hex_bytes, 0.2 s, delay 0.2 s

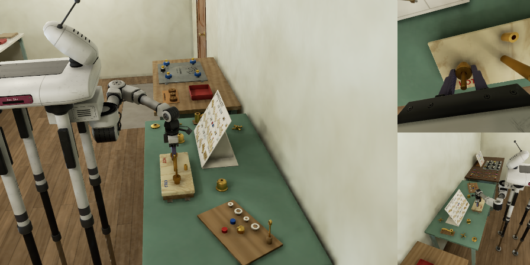R -153 948 1554, 0 100 0, 14 0 -99, 35. Base. Camera 1027, -1 47 88, 100 3 0

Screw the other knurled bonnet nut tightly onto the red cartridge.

7FF8008007F881281CC98800800800
